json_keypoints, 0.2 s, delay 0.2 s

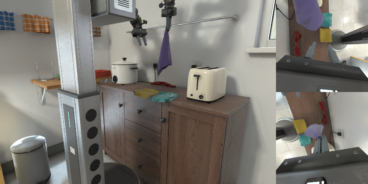R 525 -129 1256, 29 19 -94, 96 -9 28, 2. L 483 65 1154, -13 -46 -88, -95 31 -3, 40. Base. Camera -528 -755 1080, 74 64 -23, 65 -76 -1
{"right": {"points": [490.2, -151.8, 1368.8, 514.6, -128.3, 1253.2, 535.4, -130.2, 1259.3]}, "left": {"points": [498.4, 120.1, 1259.5, 455.1, 74.3, 1153.2, 511.7, 55.7, 1154.8]}, "base": [0.0, 0.0, 0.000]}

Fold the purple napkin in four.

{"right": {"points": [499.0, -143.5, 1372.7, 517.6, -137.4, 1253.9, 537.0, -139.0, 1258.5]}, "left": {"points": [474.8, 144.7, 1230.4, 437.1, 76.7, 1134.2, 496.1, 68.3, 1135.4]}}
